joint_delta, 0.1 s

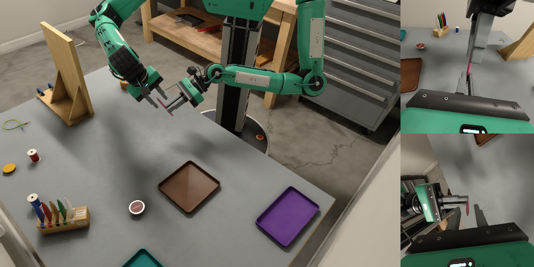R joints 56 31 -59 85 89 -98 -6, 572 -130 957, -35 32 -88, 72 -50 -48, 33. L joints 29 18 -65 105 3 -46 35, 551 -105 913, 65 -60 -48, -68 -73 -1, 6. Torso joints 735. Base. Camera 1304 264 1618, -67 -22 -71, -34 94 3

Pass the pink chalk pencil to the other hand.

R501499498501497499502467 L500500500500500500500494 B500500500
